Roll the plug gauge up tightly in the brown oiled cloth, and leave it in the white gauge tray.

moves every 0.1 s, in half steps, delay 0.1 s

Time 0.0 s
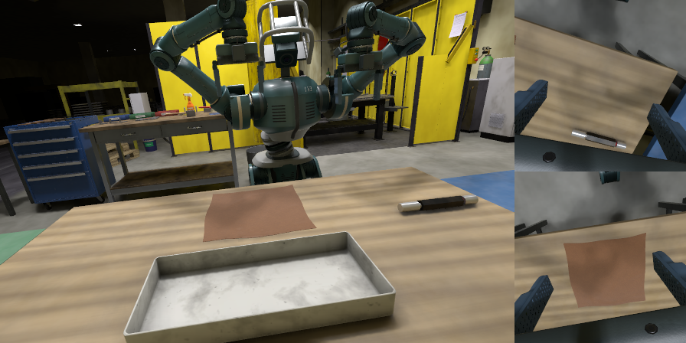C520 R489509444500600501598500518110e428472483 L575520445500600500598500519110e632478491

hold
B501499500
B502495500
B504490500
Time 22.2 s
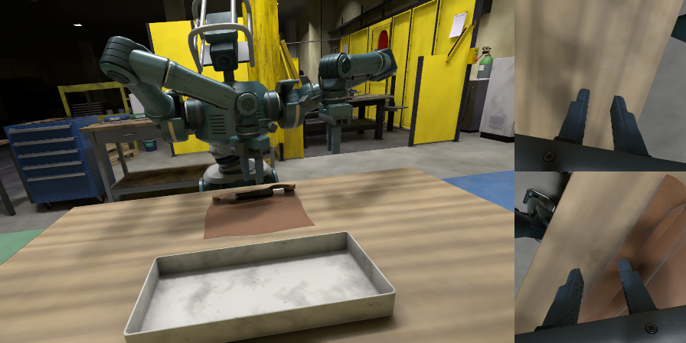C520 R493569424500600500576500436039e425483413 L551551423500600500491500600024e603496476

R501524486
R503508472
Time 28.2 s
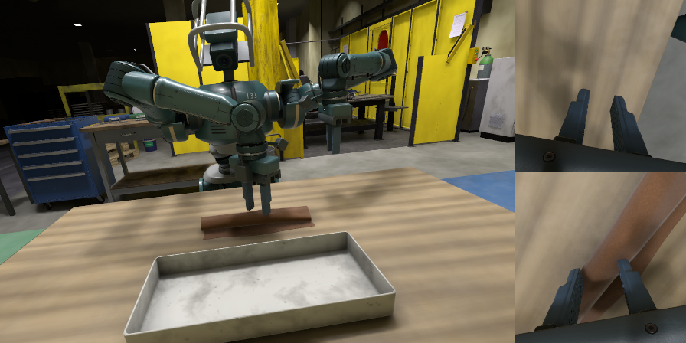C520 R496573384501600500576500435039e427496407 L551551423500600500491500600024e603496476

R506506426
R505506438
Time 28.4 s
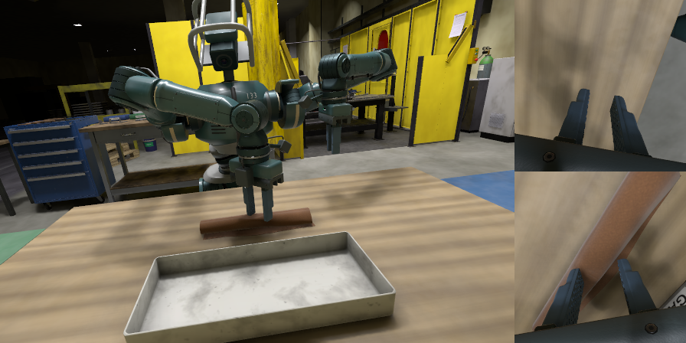C520 R497572376500600500576500435039e430499406 L551551423500600500491500600024e603496476

R503506452
R502506466
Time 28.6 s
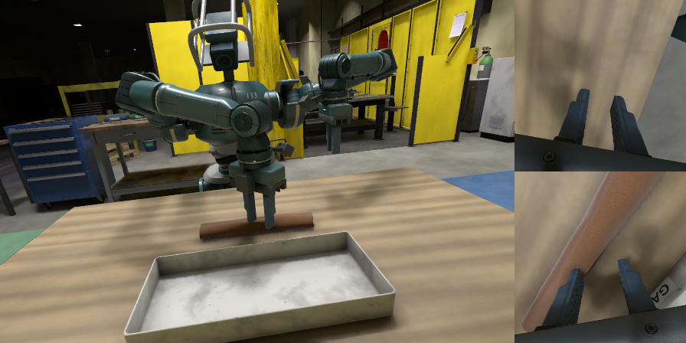C520 R497572369500600501576500435039e433502406 L551551423500600500491500600024e603496476

R502504478
hold
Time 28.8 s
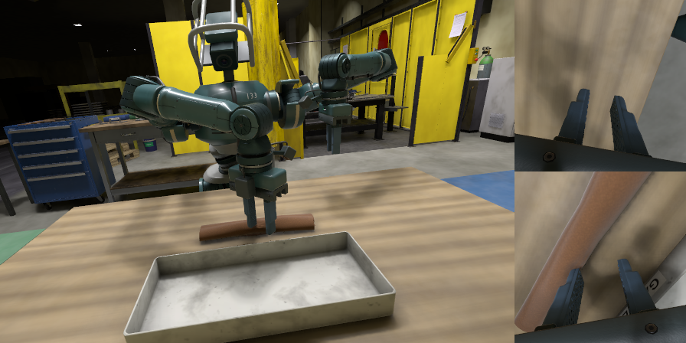C520 R497573365500600501576500435039e436505405 L551551423500600500491500600024e603496476

hold
hold
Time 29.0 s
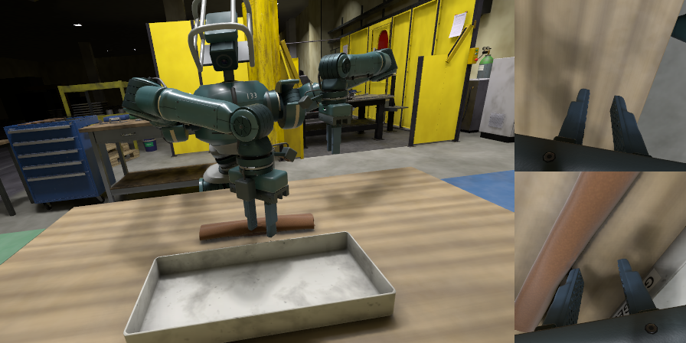C520 R497573365500600500576500435039e436505405 L551551423500600500491500600024e603496476

hold
R500496498
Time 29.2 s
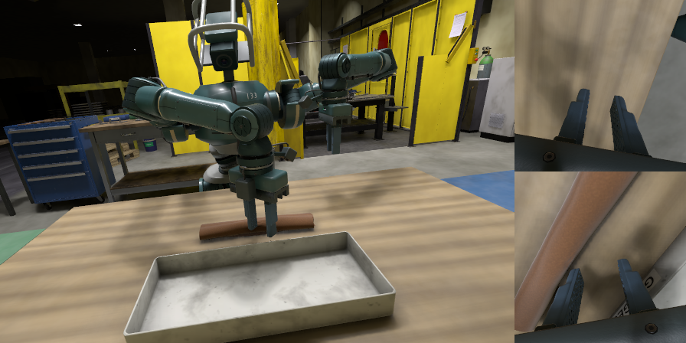C520 R498573365500600500576500436039e436505405 L551551423500600500491500600024e603496476

R500484500e501486504
R501472508
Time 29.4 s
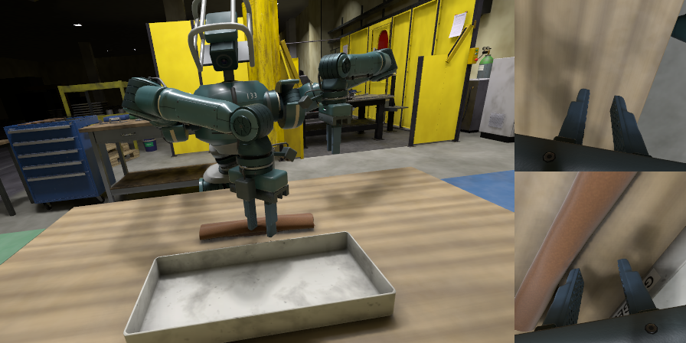C520 R497573364500600500576500435039e436505405 L551551423500600500491500600024e603496476

R497476536
R494490566
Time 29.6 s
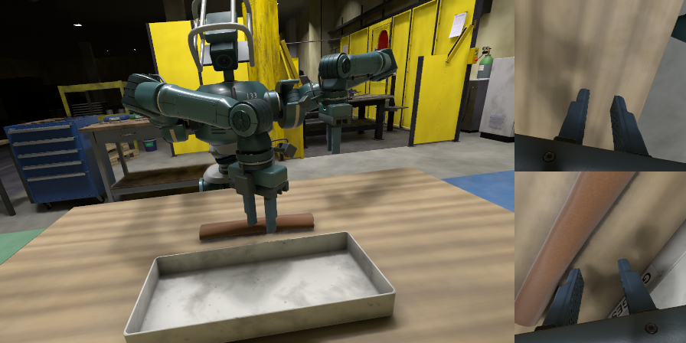C520 R498569366500600500576500436039e434501406 L551551423500600500491500600024e603496476

R493500582
R494506576
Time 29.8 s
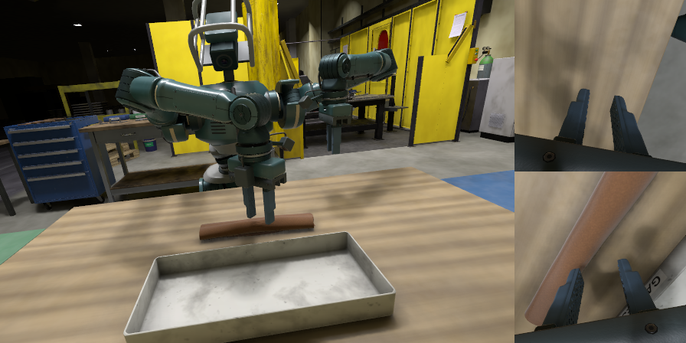C520 R497569371500600500576500435039e432499406 L551551423500600500491500600024e603496476

R497518548
R499528516
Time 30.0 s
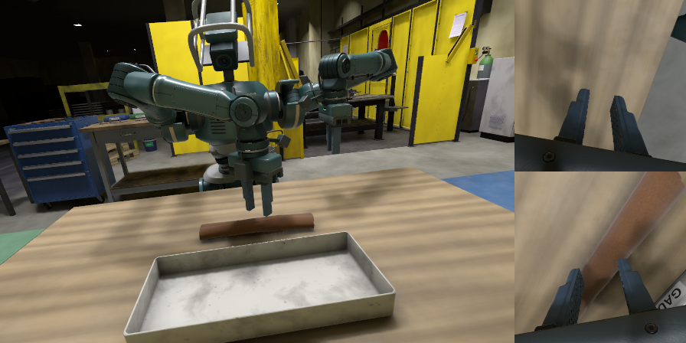C520 R496569380500600500576500436039e428496407 L551551423500600500491500600024e603496476

R500522490
R503508472
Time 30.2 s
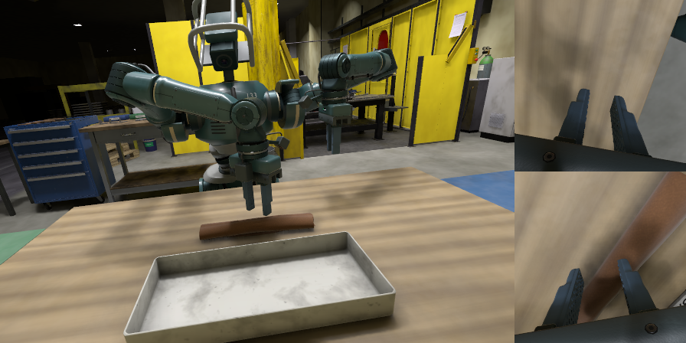C520 R496572382500600500576500435039e428497407 L551551423500600500491500600024e603496476

R504506458
R504506448e525518497
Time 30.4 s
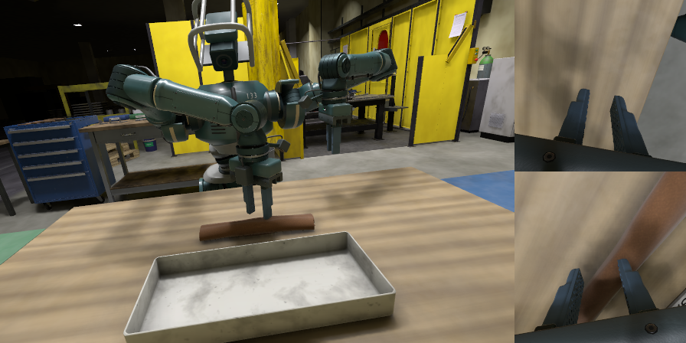C520 R496572380501600500576499435039e429498406 L551551423500600500491500600024e603496476

R504506448e527520497
R503506452e527518499
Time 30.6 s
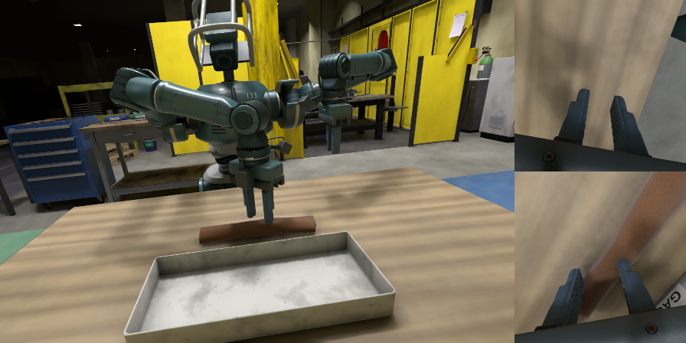C520 R497572374501600500576499435039e431500406 L551551423500600500491500600024e603496476

R503504464e523518498
R500502476
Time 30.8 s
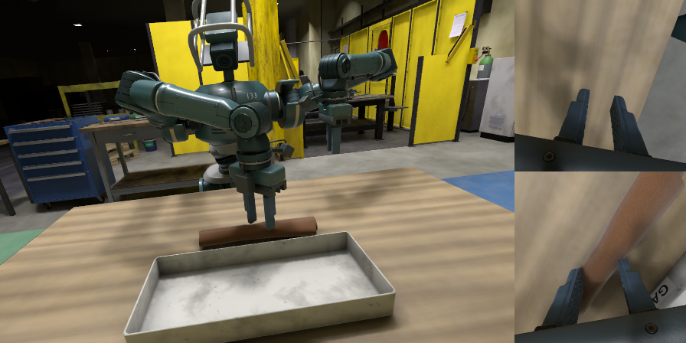C520 R497573369500600500576500435039e433501406 L551551423500600500491500600024e603496476

R500504488
hold
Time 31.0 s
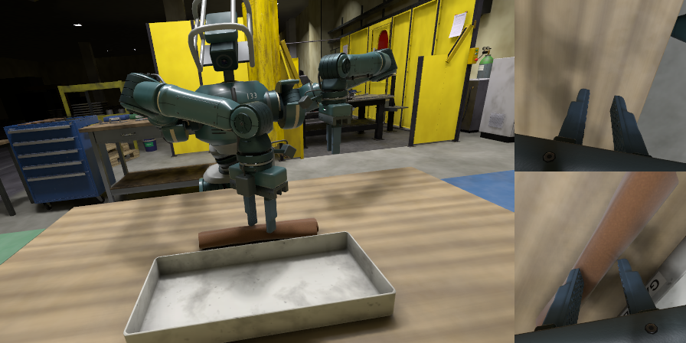C520 R497572367500600500576500435039e435503406 L551551423500600500491500600024e603496476

hold
R500500500500514500500
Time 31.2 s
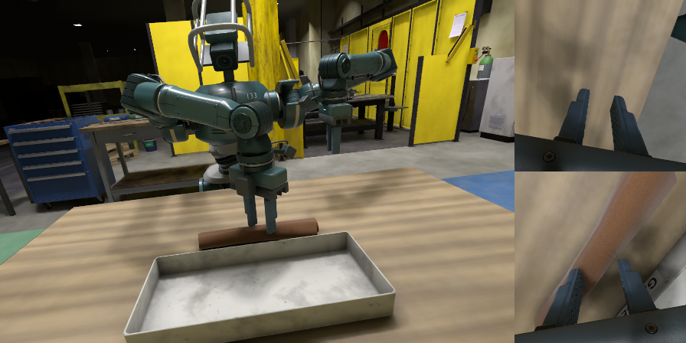C520 R497572366500600500576500435039e435503406 L551551423500600500491500600024e603496476

R500496500500528500500
R500492498500536500500
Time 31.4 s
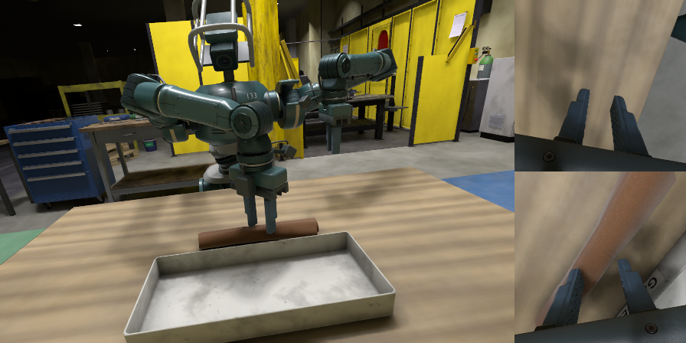C520 R497572366500600500572500431039e435502406 L551551423500600500491500600024e603496476

R500486498500536498500
R500486500500536498500
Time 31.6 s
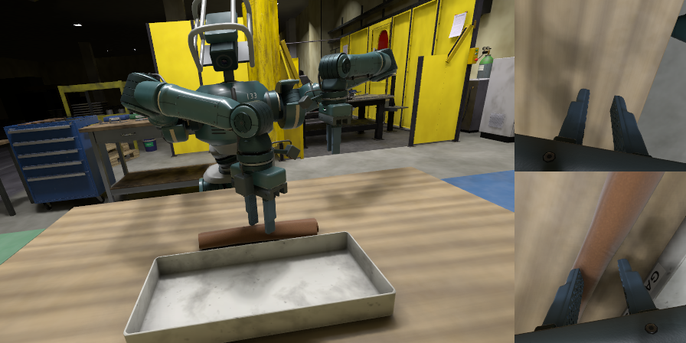C520 R497571366500600500562500422039e436502406 L551551423500600500491500600024e603496476

R500486500500536500500
R500488502500536500500
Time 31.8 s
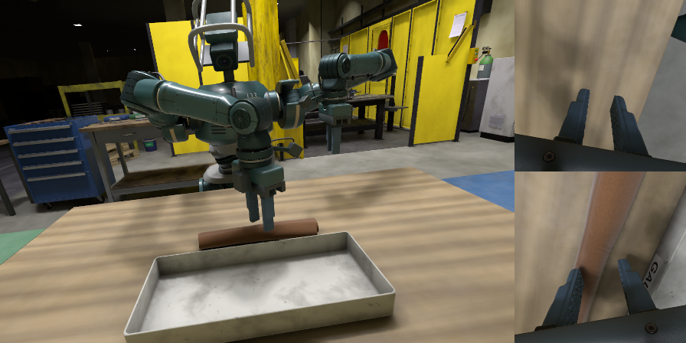C520 R497570366500600500551500414039e435501407 L551551423500600500491500600024e603496476

R499490504500536500519
R499494506500536500500
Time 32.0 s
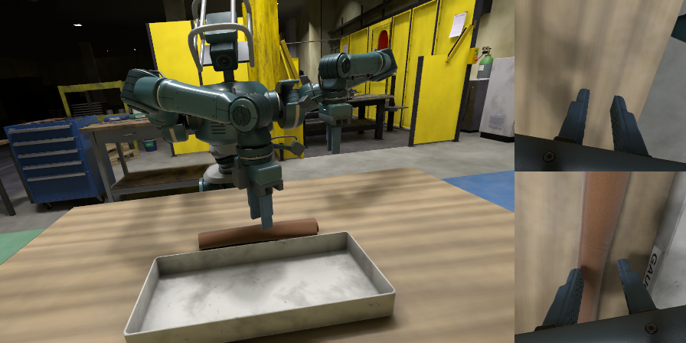C520 R498569366500600500543500410039e436500407 L551551423500600500491500600024e603496476

R499494506500536500500
R501496508500534500500
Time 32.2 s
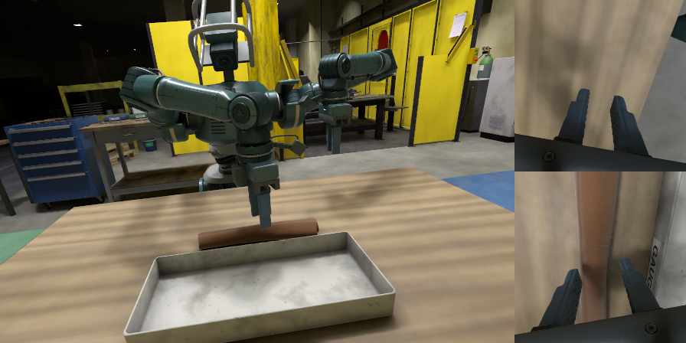C520 R497568367500600500530500405047e435499407 L551551423500600500491500600024e603496476

R501498508500532500500e501484506
R499500506500522500500
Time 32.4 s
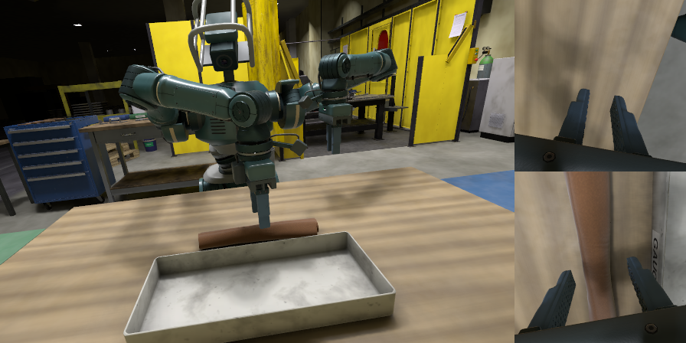C520 R497568368500600500518500402058e435498407 L551551423500600500491500600024e603496476

R500498502
hold
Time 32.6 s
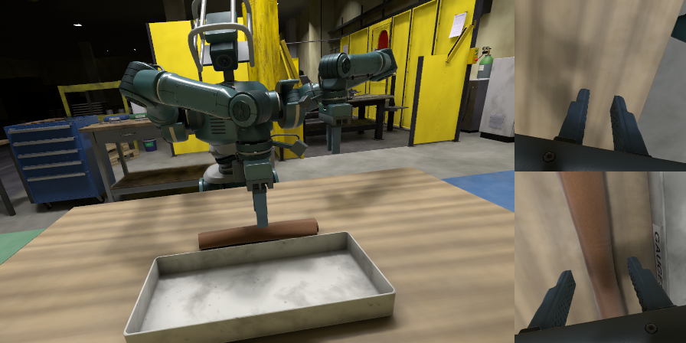C520 R497567368500600500509500400058e435496408 L551551423500600500491500600024e603496476

hold
R500514502500496500500
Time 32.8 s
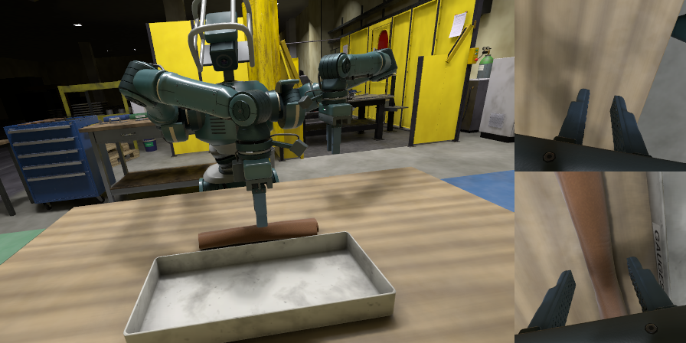C520 R497567368500600500508500400058e435496408 L551551423500600500491500600024e603496476

R499526504500494500500
R500538502
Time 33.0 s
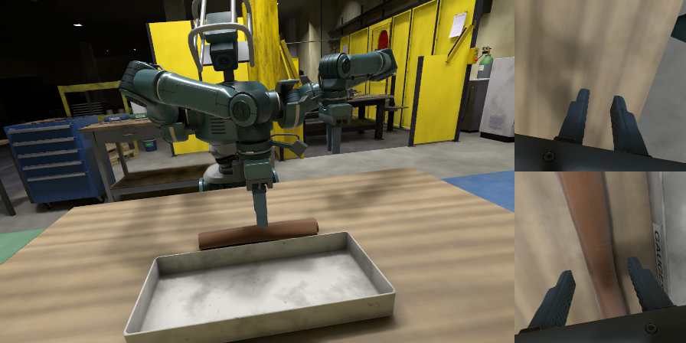C520 R497568368500600500509500400058e435497408 L551551423500600500491500600024e603496476

R500538500
R500534500
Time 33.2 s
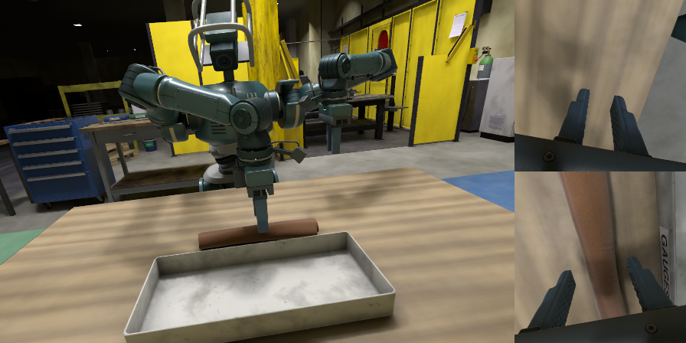C520 R497572369500600500511500401058e435498407 L551551423500600500491500600024e603496476

R500524500
R500512500
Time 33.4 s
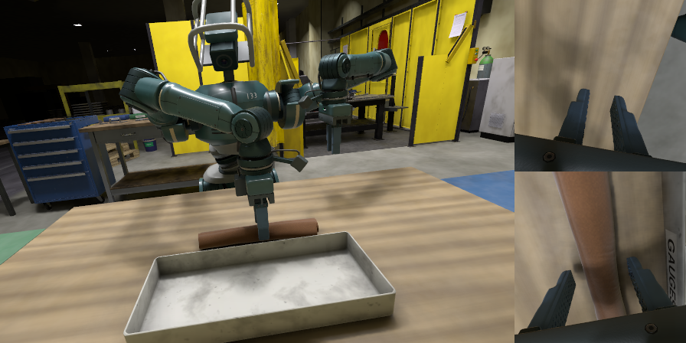C520 R497576369500600500511500401058e435500407 L551551423500600500491500600024e603496476

hold
hold
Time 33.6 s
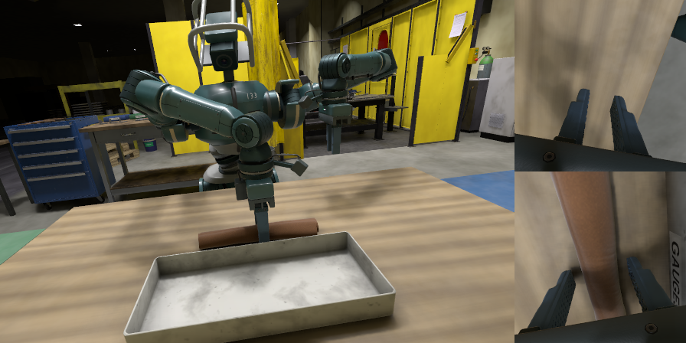C520 R497577369500600500511500401058e436501406 L551551423500600500491500600024e603496476

R500500500500500500460
R500500500500500500460
R500500500500500500460
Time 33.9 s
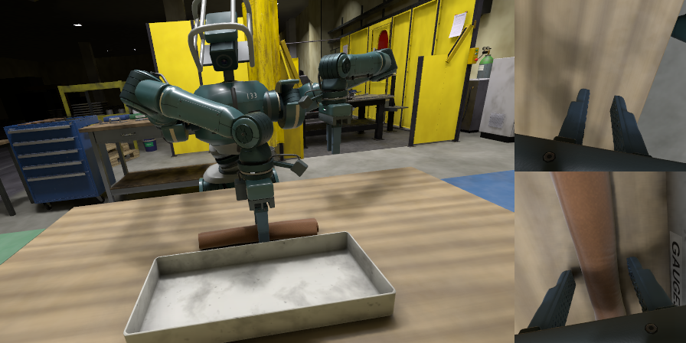C520 R497577369500600500511500401057e436501406 L551551423500600500491500600024e603496476

R500500500500500500460
R500500500500500500461
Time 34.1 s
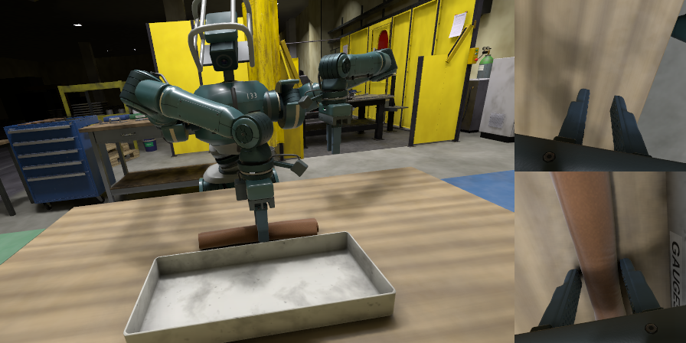C520 R497577369500600500511500401039e436501406 L551551423500600500491500600024e603496476

hold
hold
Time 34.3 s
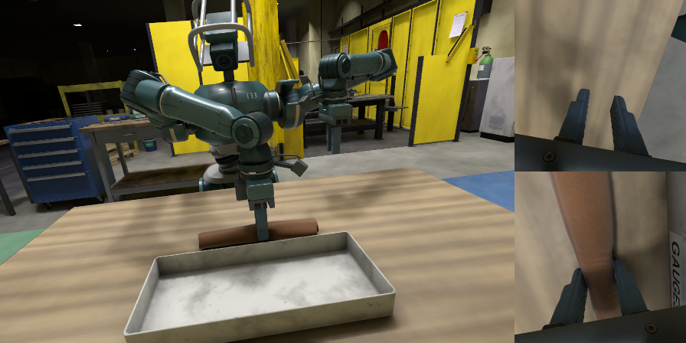C520 R497577369500600500511500401029e436501406 L551551423500600500491500600024e603496476

hold
R500478500498500500500
R501456496494500499500
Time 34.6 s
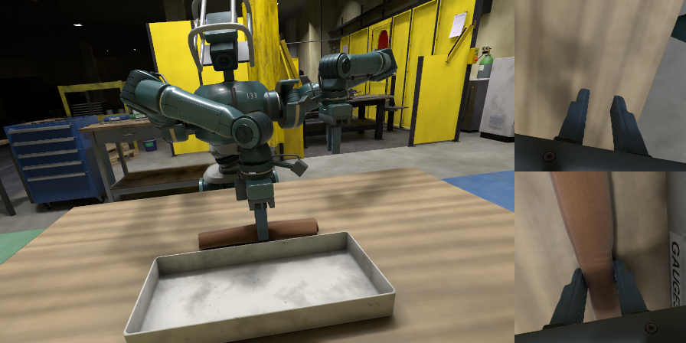C520 R497577369500600500511500401029e436501406 L551551423500600500491500600024e603496476

R499430484488500498500
R496416469486500499500
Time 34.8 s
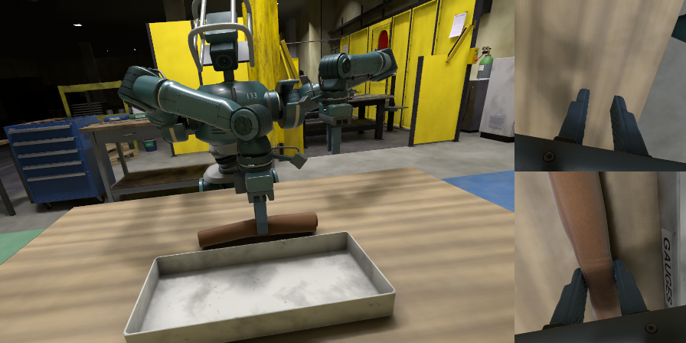C520 R497572368500600498511498401029e435499407 L551551423500600500491500600024e603496476

R492432435484500499500
R489460406482500499500
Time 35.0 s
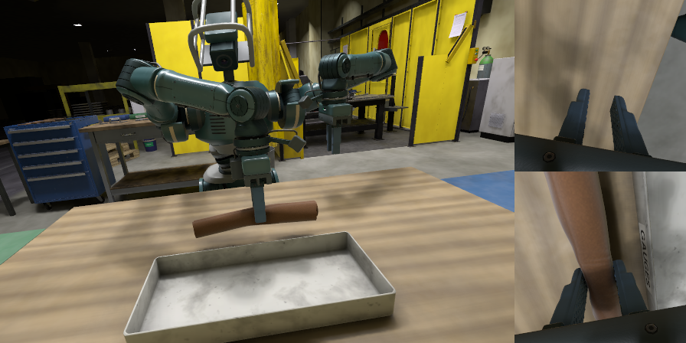C520 R497564364501600492511492401029e434495408 L551551423500600500491500600024e603496476

R484486389482500499500
R484498387484500499500
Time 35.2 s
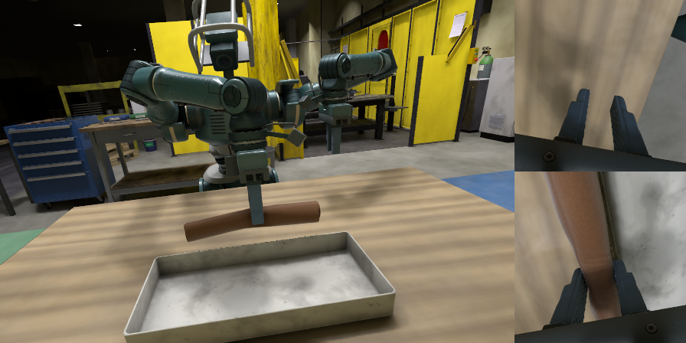C520 R495561350502599484511484402029e438498408 L551551423500600500491500600024e603496476

R488520402486500499500
R490542423488502498500 L500500500
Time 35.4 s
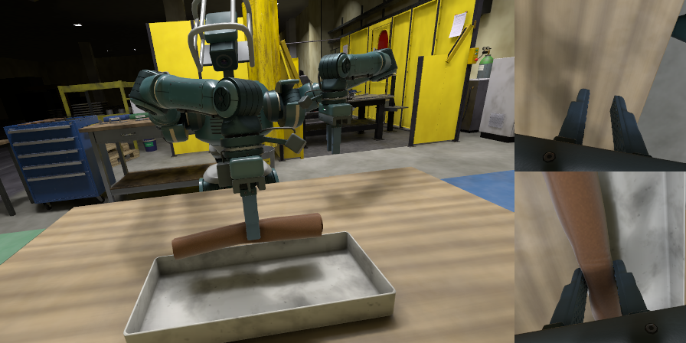C520 R494562341502598481511481402029e440501407 L551551423500600500491500600024e603496476

R494556458490502498500
R496558491
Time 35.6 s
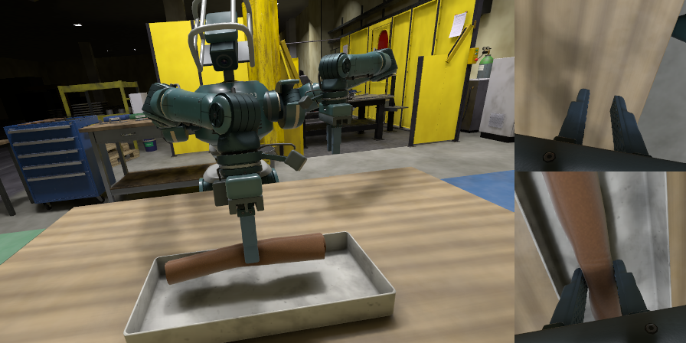C520 R493568334503597478510477403029e446509407 L551551423500600500491500600024e603496476

R498544510
R498526512500500500500
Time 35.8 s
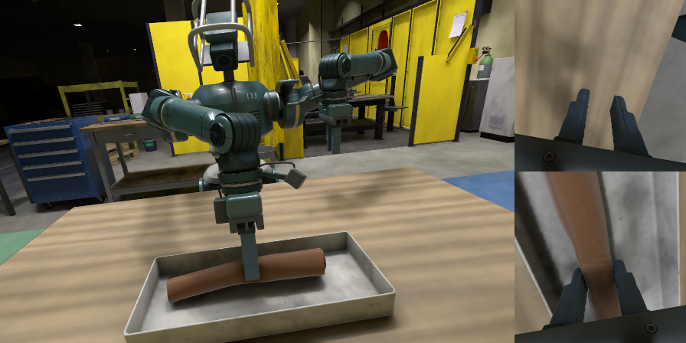C520 R493574335503597476510476403029e445512406 L551551423500600500491500600024e603496476

R501508508
hold
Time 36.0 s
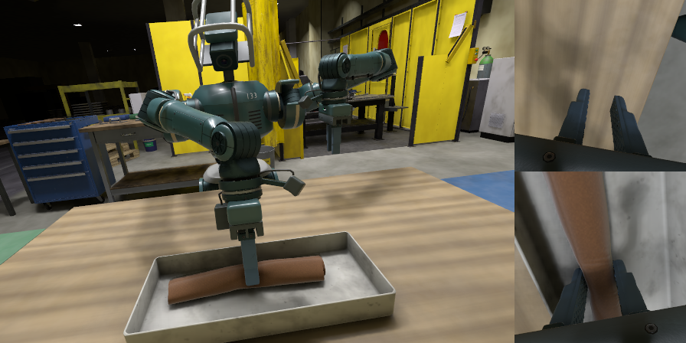C520 R493576336503597476510476403029e443512406 L551551423500600500491500600024e603496476

hold
hold
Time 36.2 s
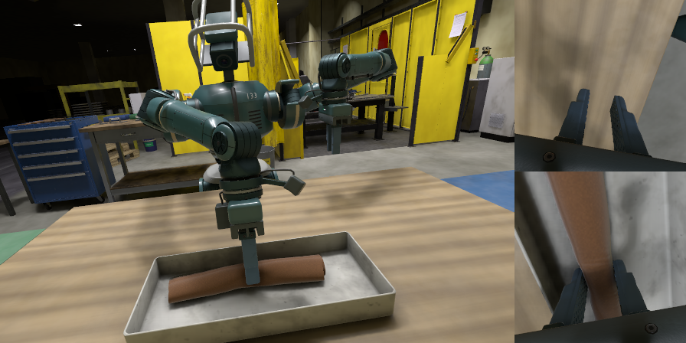C520 R493576336503597476510476403029e443512406 L551551423500600500491500600024e603496476

R500504500500500500518
hold
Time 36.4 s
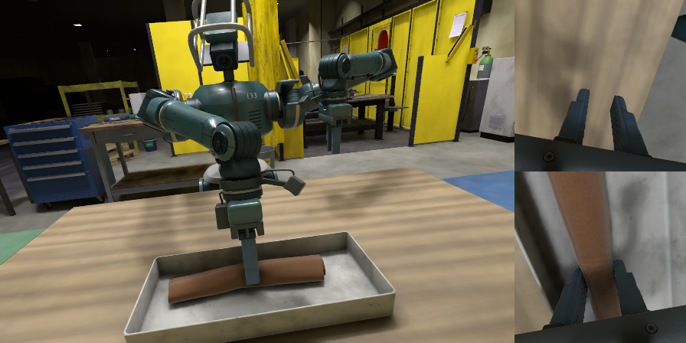C520 R493576336503597476510476403029e443512406 L551551423500600500491500600024e603496476

hold
hold
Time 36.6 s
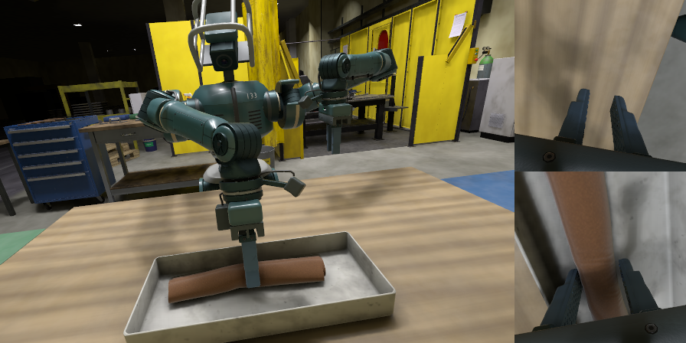C520 R493577336502597476510476403046e443512406 L551551423500600500491500600024e603496476

R500498502
R500484502
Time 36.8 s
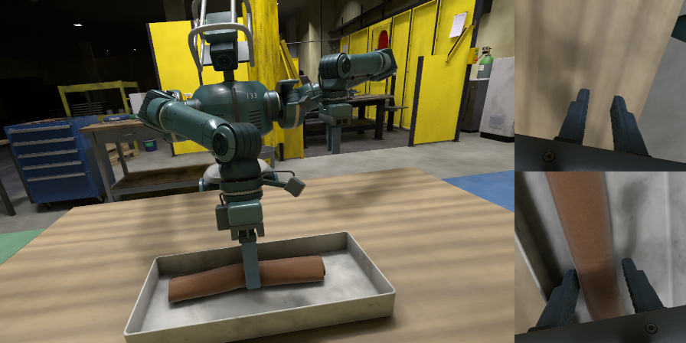C520 R493577336503597476510476403047e443512406 L551551423500600500491500600024e603496476

R500464500
R498440502
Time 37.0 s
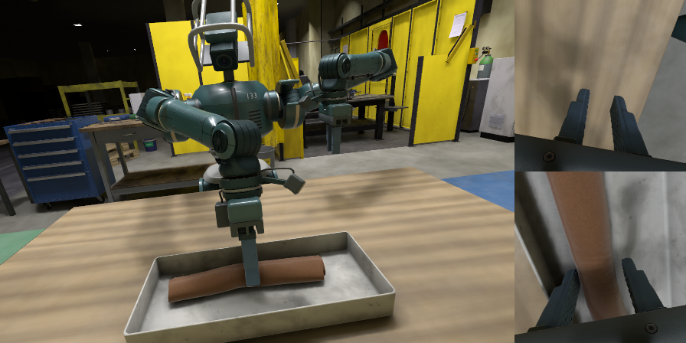C520 R493573336503597476510476403047e443510406 L551551423500600500491500600024e603496476

R495422507500500500523
R486414522e470432509
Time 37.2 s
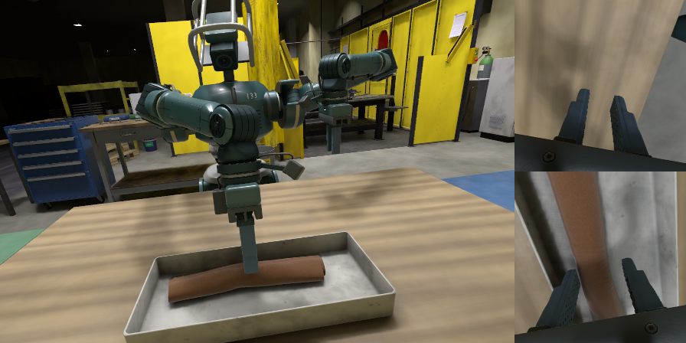C520 R492568336503597476510476403047e443509406 L551551423500600500491500600024e603496476

R476416540
R466430551
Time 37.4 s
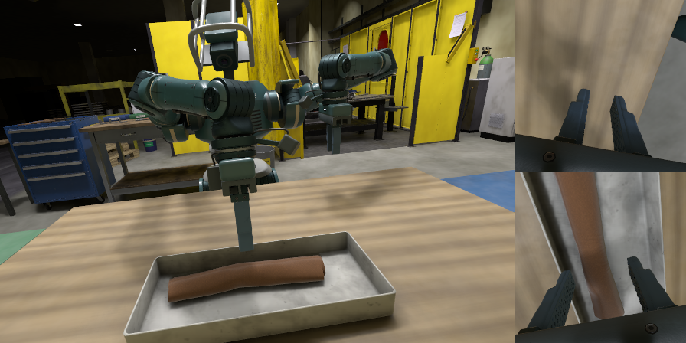C520 R490557340503597476510475404068e436497408 L551551423500600500491500600024e603496476

R466446553
R474462544
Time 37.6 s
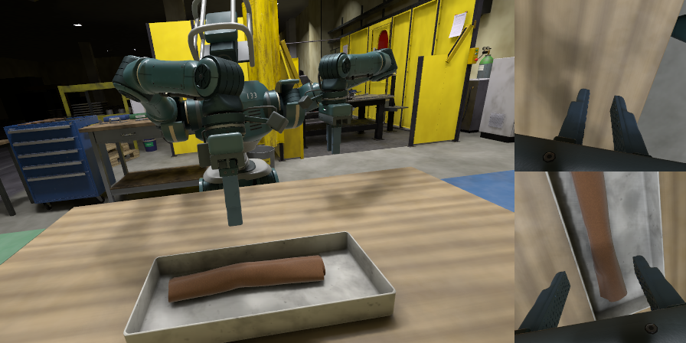C520 R487552344503597475510475404070e432493408 L551551423500600500491500600024e603496476

R482474531
R488486518
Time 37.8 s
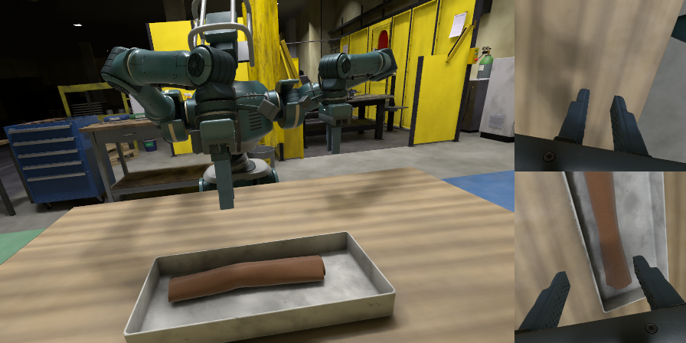C520 R485548349503597475510475404070e426488410 L551551423500600500491500600024e603496476

hold
hold
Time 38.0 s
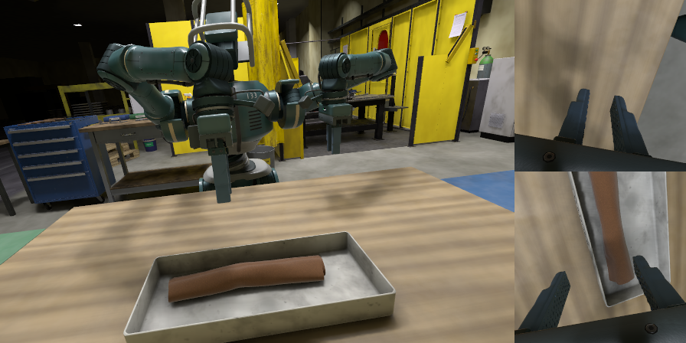C520 R483547350503597476510476404070e424486411 L551551423500600500491500600024e603496476

hold
hold
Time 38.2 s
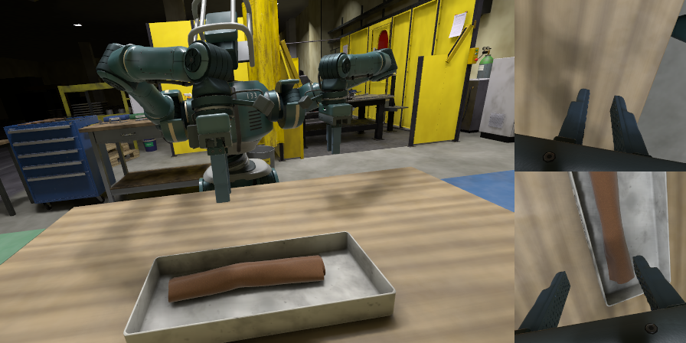C520 R483547350503597476510476403070e424486411 L551551423500600500491500600024e603496476

hold
hold
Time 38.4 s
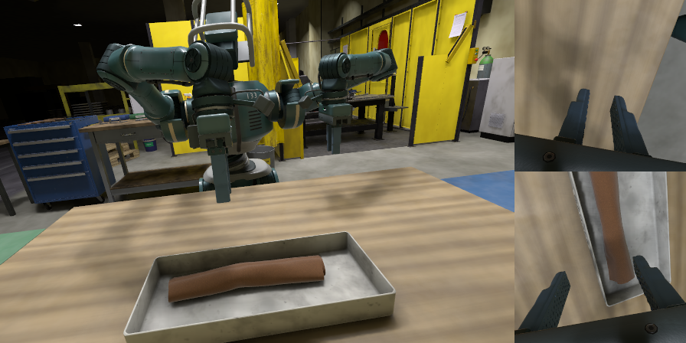C520 R483547350503597476510476403070e424486411 L551551423500600500491500600024e603496476

hold
hold
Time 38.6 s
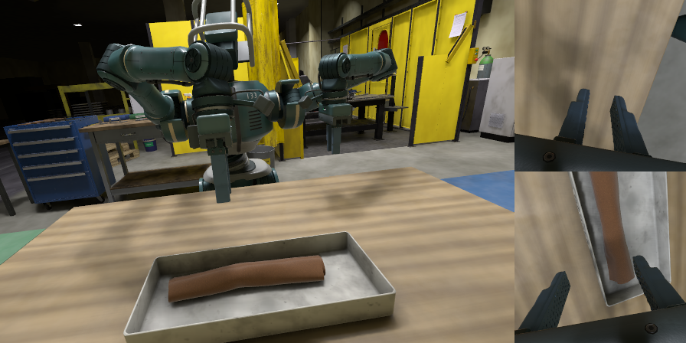C520 R483547350503597476510476403070e424486411 L551551423500600500491500600024e603496476

hold
